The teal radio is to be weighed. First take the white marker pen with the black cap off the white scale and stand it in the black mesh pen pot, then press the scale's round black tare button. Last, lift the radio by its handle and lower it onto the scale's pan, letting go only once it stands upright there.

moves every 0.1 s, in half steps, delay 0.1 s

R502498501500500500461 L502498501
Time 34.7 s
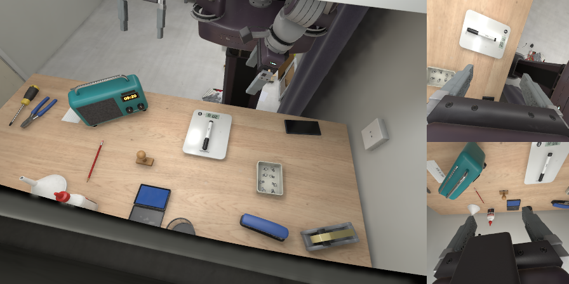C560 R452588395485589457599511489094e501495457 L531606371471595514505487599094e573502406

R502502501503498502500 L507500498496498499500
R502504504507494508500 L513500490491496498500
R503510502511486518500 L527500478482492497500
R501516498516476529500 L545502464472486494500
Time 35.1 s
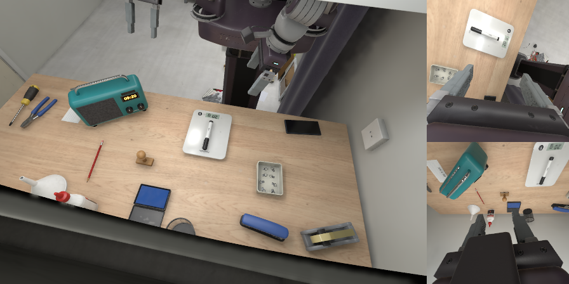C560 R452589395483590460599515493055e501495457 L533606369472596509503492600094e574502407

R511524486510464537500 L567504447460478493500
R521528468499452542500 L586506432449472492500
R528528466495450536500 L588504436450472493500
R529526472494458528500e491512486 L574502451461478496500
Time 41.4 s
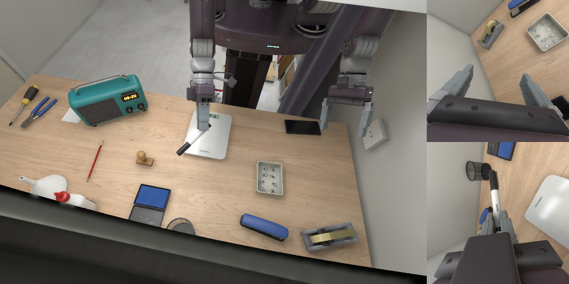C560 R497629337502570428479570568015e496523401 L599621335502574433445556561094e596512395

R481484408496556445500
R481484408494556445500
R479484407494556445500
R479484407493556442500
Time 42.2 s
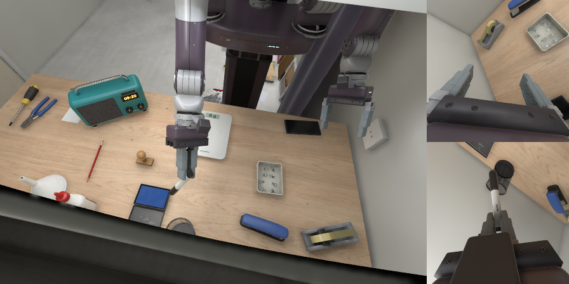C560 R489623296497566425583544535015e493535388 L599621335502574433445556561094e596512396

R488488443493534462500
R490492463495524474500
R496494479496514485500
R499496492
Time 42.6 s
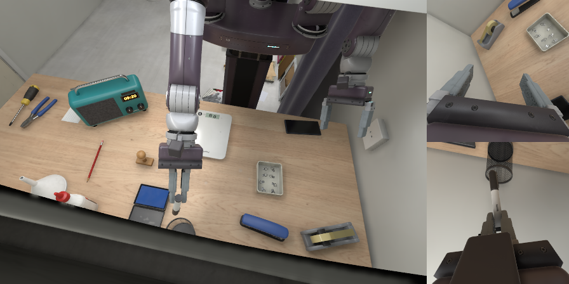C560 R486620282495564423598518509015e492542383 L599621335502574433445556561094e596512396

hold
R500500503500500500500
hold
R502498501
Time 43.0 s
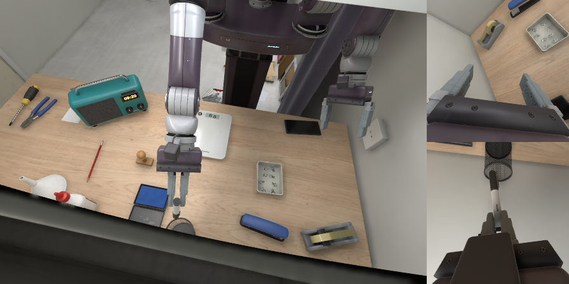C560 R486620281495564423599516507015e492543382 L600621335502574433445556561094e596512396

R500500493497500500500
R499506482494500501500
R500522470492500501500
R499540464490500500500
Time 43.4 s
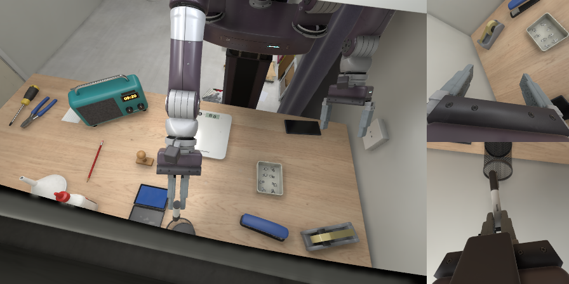C560 R486621278495563422598516506015e492546381 L600621335502574433445556561094e596512396

R498558473490500500500
R498570486
R499572494494500501500
R500568500494500501500
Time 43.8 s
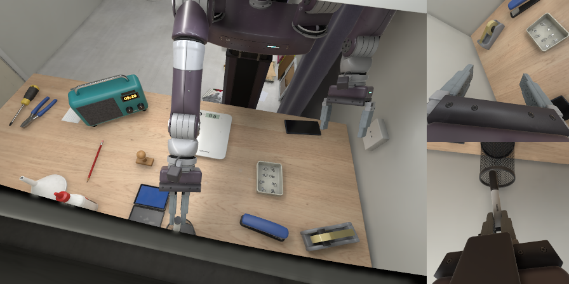C560 R486633272495558419598516506015e492560376 L599621335502575433445556561094e596512396

R499552502
R499536502
R500524503
R500516503498500499516
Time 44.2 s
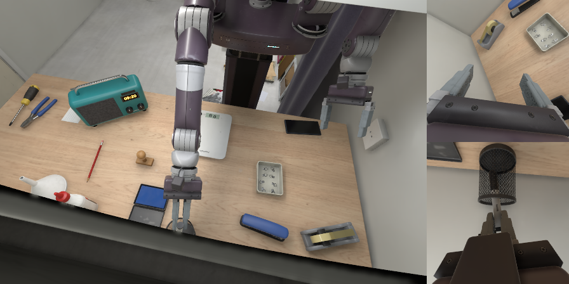C560 R486645271495557418598517505015e492571375 L599621335502574433445556561094e596512396

R500506503
hold
hold
hold
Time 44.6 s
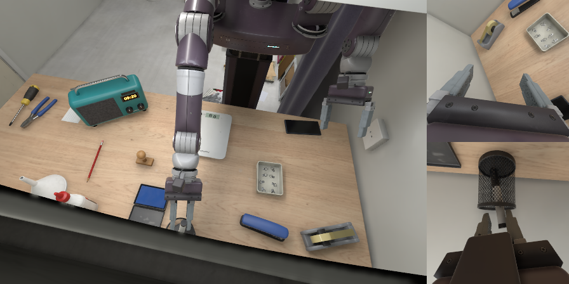C560 R486648271495556417599516505031e492574375 L599621335502574433445556561094e596512396

hold
R500486507
R500472513
R502454524500500503500
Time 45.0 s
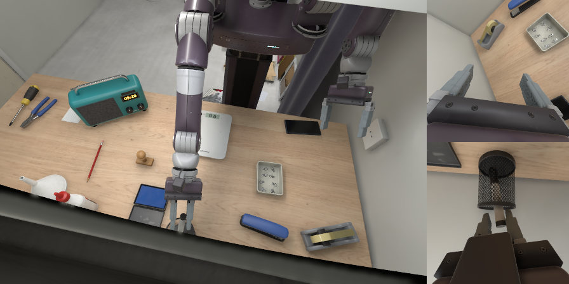C560 R486647271495556417599516505031e492572375 L599621335502575433445556561094e596512396

R501438536502498507468
R502438551504494518500
R503450567507488530500
R502472584511482546500
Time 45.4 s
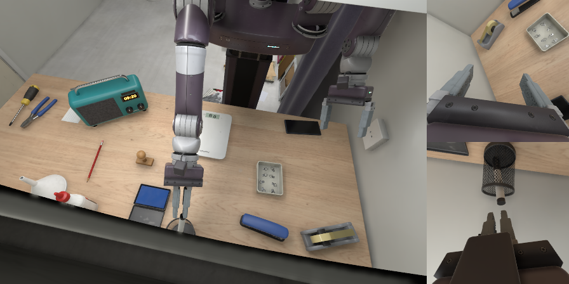C560 R486636279493556418597523507000e493556378 L599621335502575433445556561094e596512396

R503488597517476558500
R502502604521472563500
R501508608522470564500
R501514608526470562500
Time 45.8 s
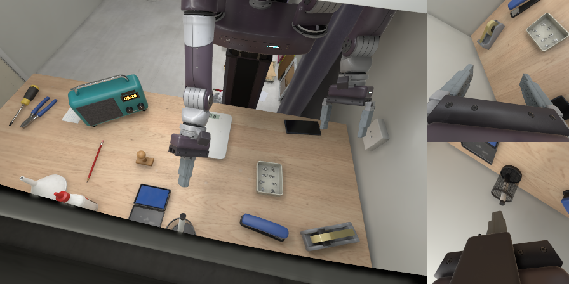C560 R487632299484560422578557527000e496541385 L600621335502575433445556561094e596512396

R501518608529470562500
R503524610530468560500
R503526610531466558500
R503530612534464558500
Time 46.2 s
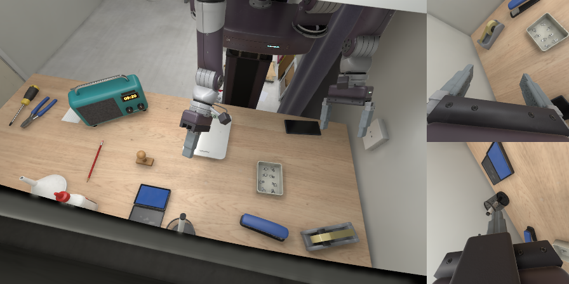C560 R487636322473564428537576554000e501534390 L600621335502575433445556561094e596512395

R503532610536464555500e531500498 Le499500502
R503532612538464553500
R503534612539464552500
R503534612541462548500
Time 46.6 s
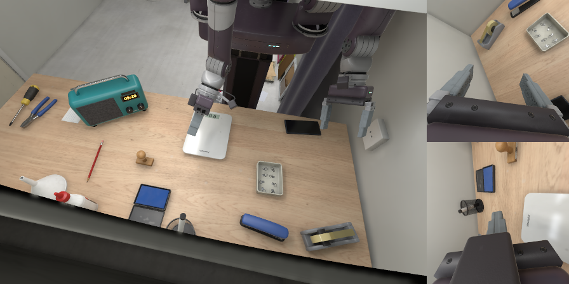C560 R488642346464569437488564576000e507534391 L600621335502574433445556561094e596513396

R503534612542460547500
R505534611543460542500
R505534604541462538500
R504538588534470531500
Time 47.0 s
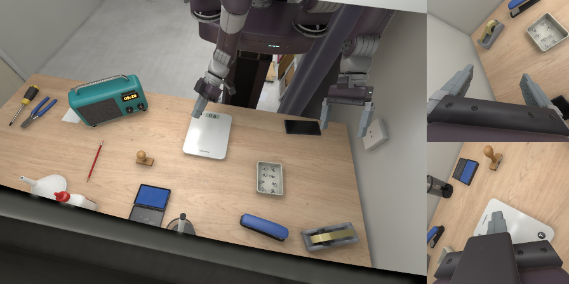C560 R489649369457573446448528580000e517539391 L600621335502575433445556561094e596513396

R502546571526476522500
R500552550518484513500
R501556536511492506500
R502544521
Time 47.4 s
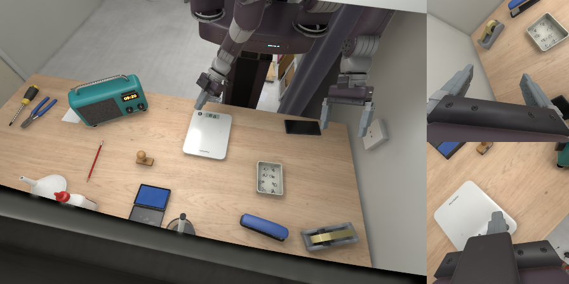C560 R490659385453575453430501572000e527551390 L600621335502575433445556561094e596513396

R500530513
R501516506500500500500
R499504504
hold
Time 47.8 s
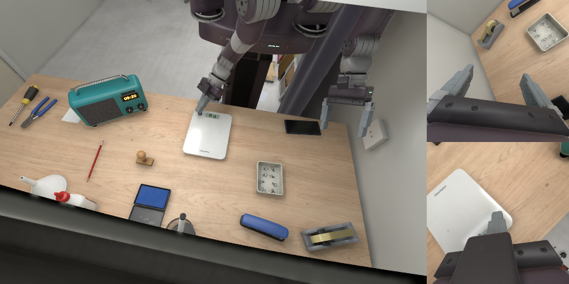C560 R490667387453575453429500571000e530560390 L600621335502575433445556561094e596513396

hold
hold
R500502500
R500504500
R498506499
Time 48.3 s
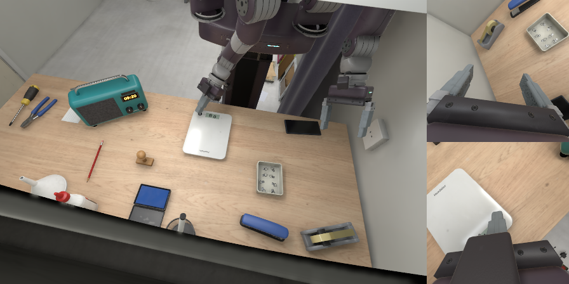C560 R490667387453575454429500571000e530560390 L600621335502575433445556561094e596513396

R498506499501498498500
R498506499
R497506500
R499506502498500499500
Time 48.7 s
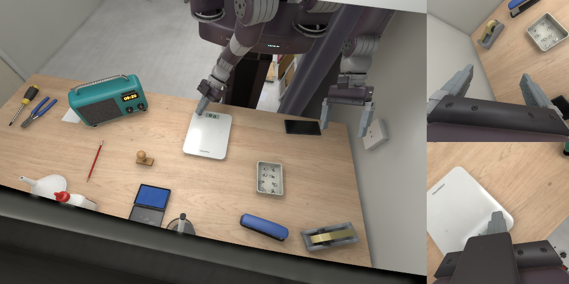C560 R490669387454576454429499570000e528561389 L600621335502575433445556561094e596513396

R500506503
R500506503
R499506502
R499498502
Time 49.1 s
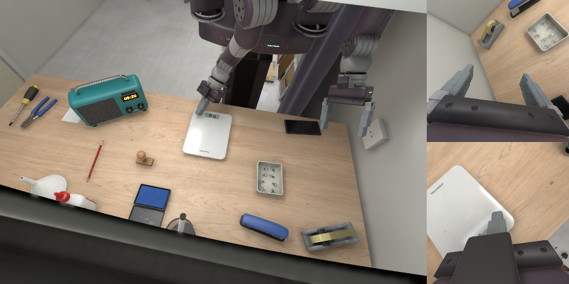C560 R490670387454575453429500570000e529563389 L600621335502574433445556561094e596513396

hold
R499500502
hold
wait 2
R499488502
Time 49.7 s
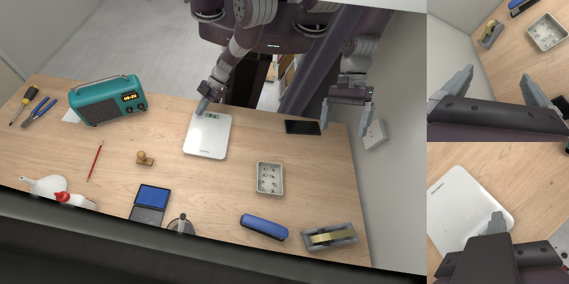C560 R490670387454576453429500570000e528563389 L600621335502574433445556561094e596513396

R497470498498502499500
R494442495497504498500
R486418495497504498540
R466402495495506496540
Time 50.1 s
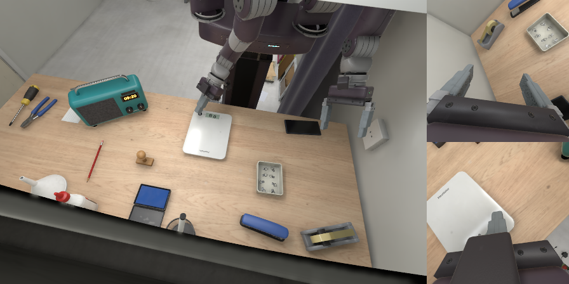C560 R489663386454576453430502571000e527555390 L600621335502575433445556561094e596513396

R445396496492510494528
R420406503490512493500e378394539
R404418508489514492500
R393428513489514492500
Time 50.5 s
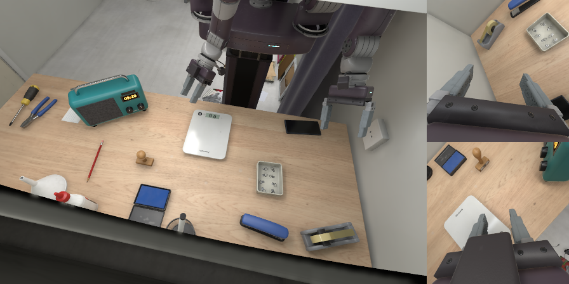C560 R479642385455576453435508575046e507532395 L600621335502574433445556561094e596513396

R391432516489514492500
R391434516489514492500
R390434513489514494500
R388444513489514494500
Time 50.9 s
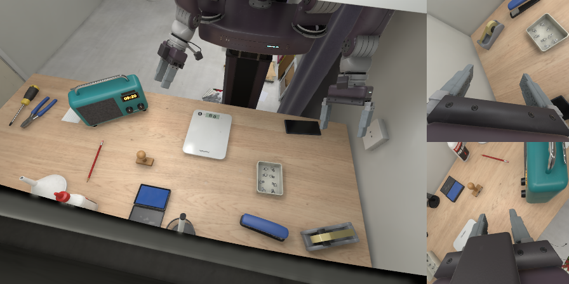C560 R456627387457575451443520580046e480515413 L599621335502574433445556561094e596513396

R385456514490514493500
R382472514492512491500
R384488511490512493500
R394504511492510494500
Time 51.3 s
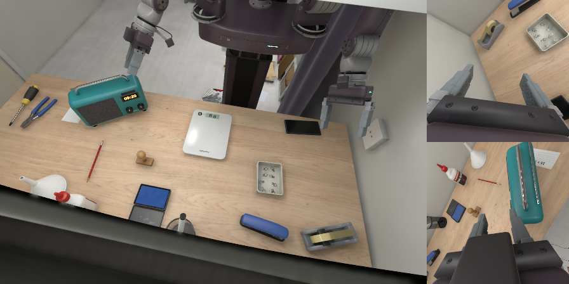C560 R431618389457574449452529583046e469508430 L599621335502574433445556561094e596513396

R410512507494508495500
R439512505497506498500
R466508502498504499500
R486502502
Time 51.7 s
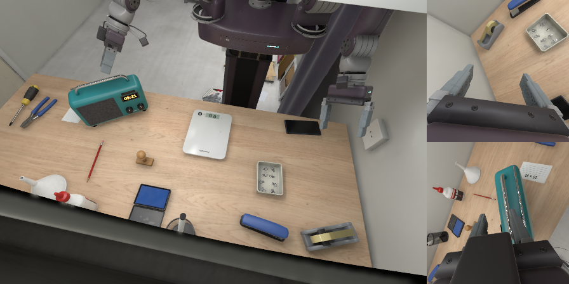C560 R411620391457574449459534584046e457512433 L599621335502574433445557561094e596513396

R499498502
hold
hold
hold
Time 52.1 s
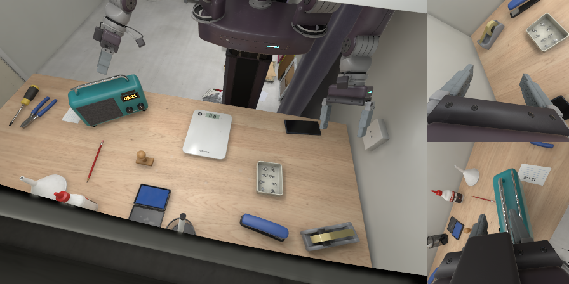C560 R409620391456574449459534585046e456513433 L599621335502574433445557561094e596513396

hold
hold
R503498500
hold
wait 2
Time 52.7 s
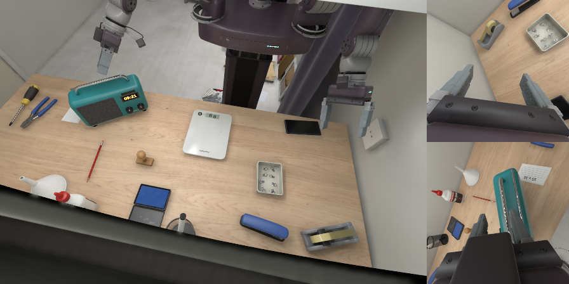C560 R409620391456574449459534585046e456513433 L599621335502574433445557561094e596513396

R497506500500500500488
R490516497
R480530493
R477538490
R479536492
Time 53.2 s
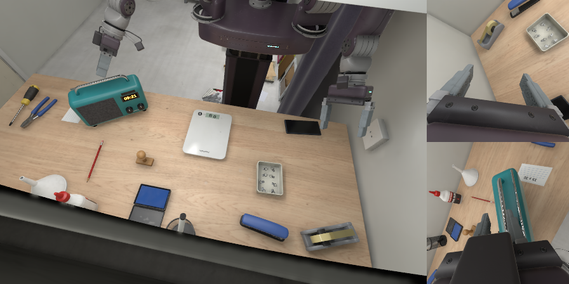C560 R407624390456574449459534585034e453516431 L599621335502574433445556561094e596513396

R484528495
R491520498
R496516499
R500508500500498500500
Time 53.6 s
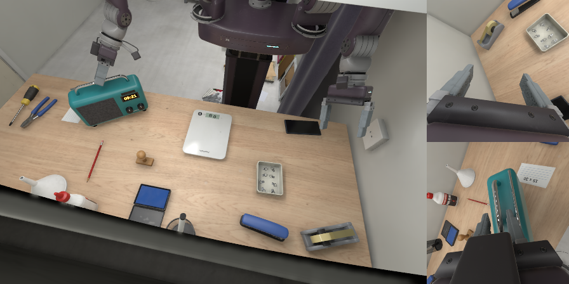C560 R402631388457574449459535585034e447522428 L599621335502574433445557561094e596513396

hold
hold
R500498503500500500466
hold
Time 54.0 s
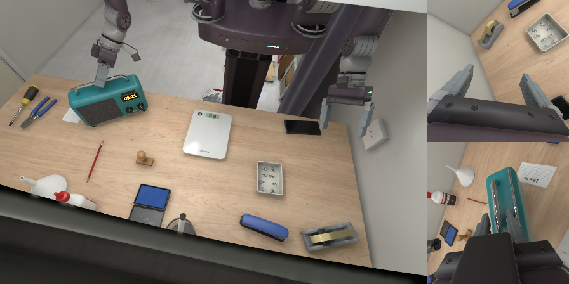C560 R402633388457574449459534584034e446524428 L599621335502574433445557561094e596513396

hold
hold
R502496501
R502486501
R503474502
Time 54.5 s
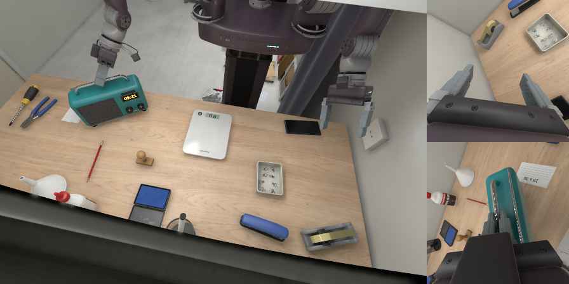C560 R402633388457574449459534584011e446524428 L599621335502574433445557561094e596513396

R508450499497502500500
R517438498
R540440493498506503500
R564458485498510503500
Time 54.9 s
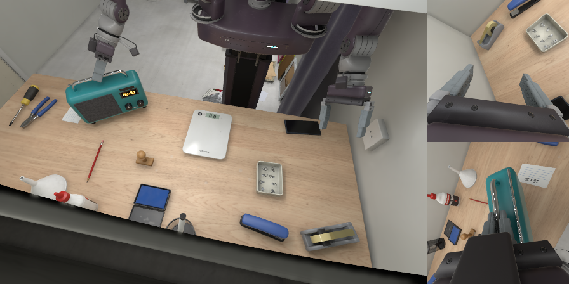C560 R403626387458575449460535585011e451518430 L599621335502574433445557561094e596513396

R585478476497514500500
R600492470498516499500
R608494469498516499500
R610494470498516499500
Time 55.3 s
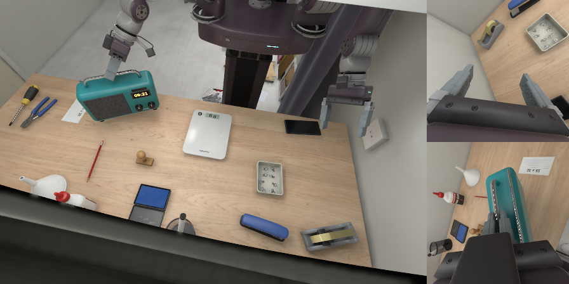C560 R420621382450574455470534589011e465512424 L599621335502574433445557561094e596513396

R610494473497516498500
R610492473497516498500
R610492470498516499500
R608492469498516499500
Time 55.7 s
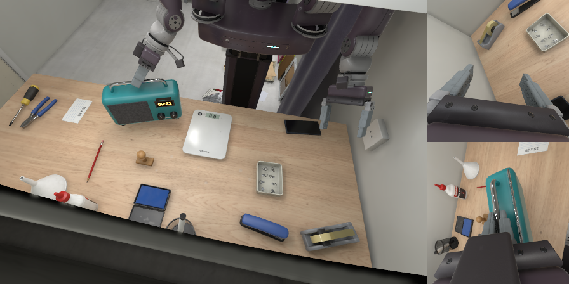C560 R443621376444574463484534593011e482511414 L599621335502574433445557561094e596513396

R608494469497516500500
R608494469496516499500
R608494469497516498500
R608494469497516498500
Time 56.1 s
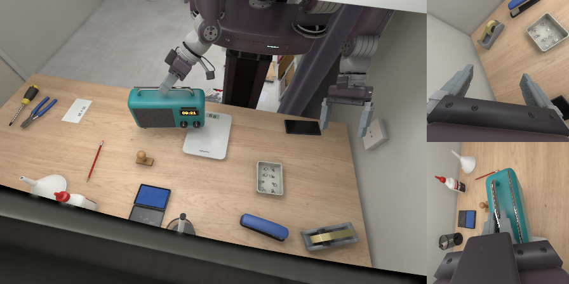C560 R467621370439574472497534594011e501512408 L599621335502575433445557561094e596513396

R606494469497516500500
R600496473498514499500
R585502476497512498500
R564508481496510499500
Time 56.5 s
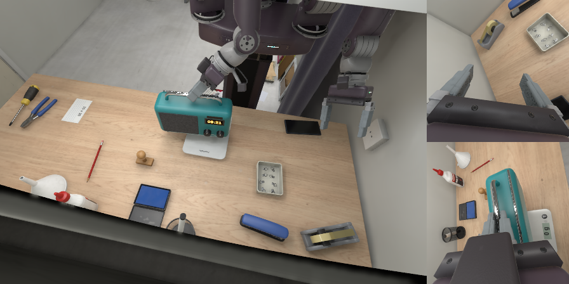C560 R490621364436574480510534594011e516516404 L600621335502575433445556561094e596513396

R536512489
R514512495
R500506500500500500500
hold
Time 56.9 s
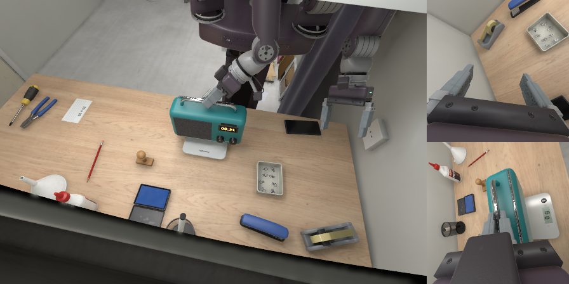C560 R499624361435574482514535593011e523521402 L600621335502575433445556561094e596513396

hold
hold
hold
hold
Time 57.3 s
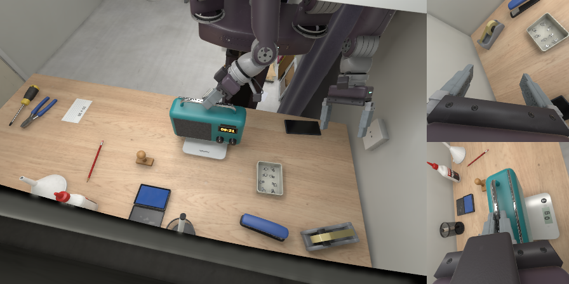C560 R499625361435574483514534593011e523521401 L600621335502575433445556561094e596513396

hold
R498492503
hold
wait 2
R500496503
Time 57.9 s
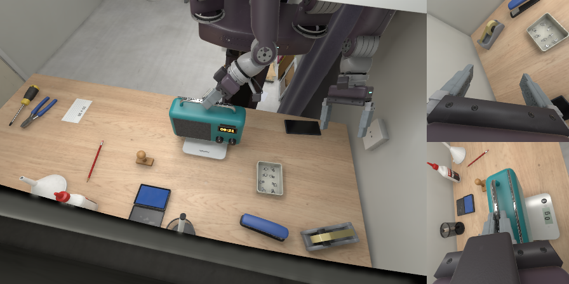C560 R499625361435574483514534593011e522521401 L600621335502575433445556561094e596513396

R500500503
R500502503
R498502503
R498502503
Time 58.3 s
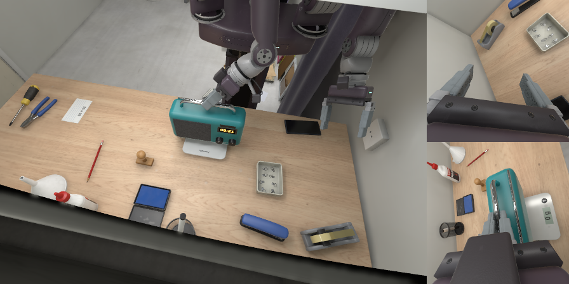C560 R499626361435574483515534593011e523522400 L600621335502575433445556561094e596513396

R499502504
R502502504
R502504504
R500504503
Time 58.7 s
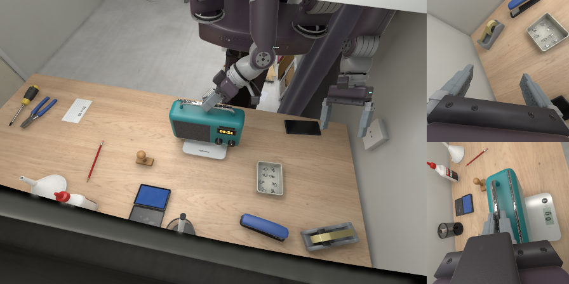C560 R498628361435574483514534593011e523523399 L600621335502575433445556561094e596513396

R500502503
R500502503
R500504503
R502504504
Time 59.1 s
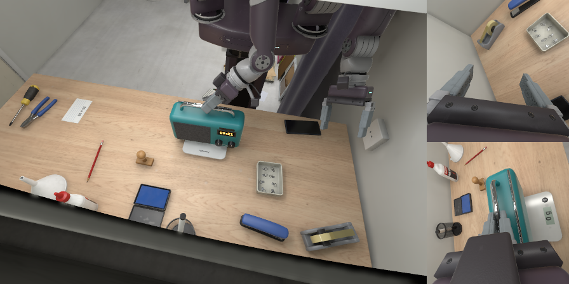C560 R498630361435574483514534593011e523525398 L600621335502575433445556561094e596513396

R502508504
R498494503500500500500
R498494503
hold
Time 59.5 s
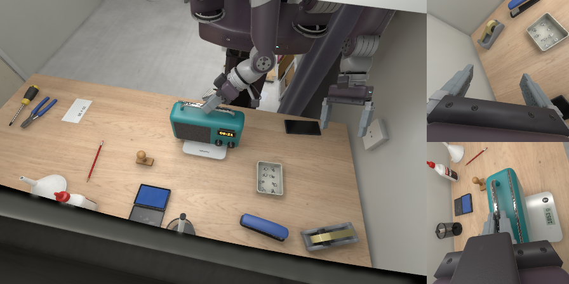C560 R499630361434573482514535593011e524526398 L600621335502574433445556561094e596513396

R500494503498500499500
hold
hold
R500496503
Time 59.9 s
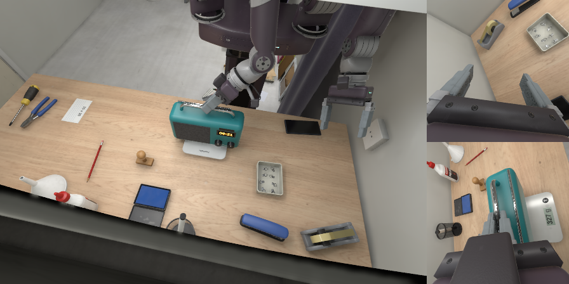C560 R498630361434573482514535593011e524525398 L600621335502575433445556561094e596513396

R500498503
hold
R499504502500500497526
hold
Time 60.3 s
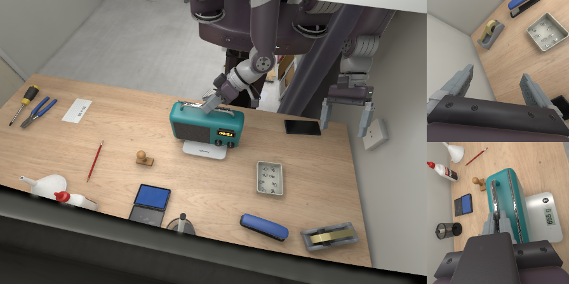C560 R498630361434573482514535593011e524525398 L600621335502574433445556561094e596513396

R498502503
hold
R499496504
R502488504
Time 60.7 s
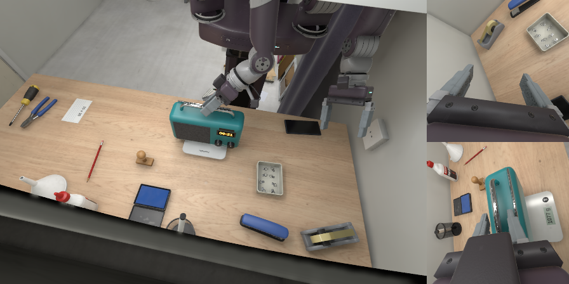C560 R498631361435574482514535593037e524526398 L600621335502575433445556561094e596513396

R506474505
R513456510
R521440516500500500532
R523430530
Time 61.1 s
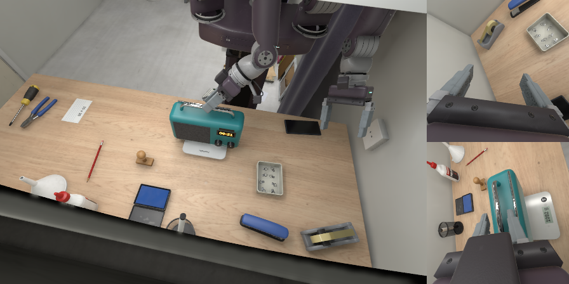C560 R500626361435574482514535593037e523522401 L600621335502575433445556561094e596513396

R523426542
R521430548
R518438549
R511456538
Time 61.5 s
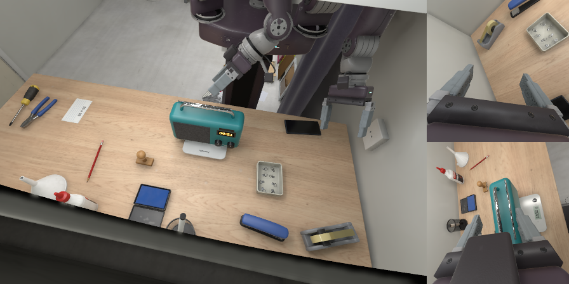C560 R506611369435574481514535592069e522511413 L600621335502575433445556561094e596513396

R506472525
R502486511
hold
hold
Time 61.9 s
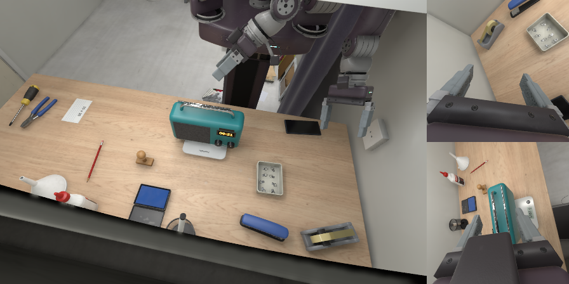C560 R508604374435574482514535593069e521507420 L600621335502574433445556561094e596513396

hold
hold
hold
hold
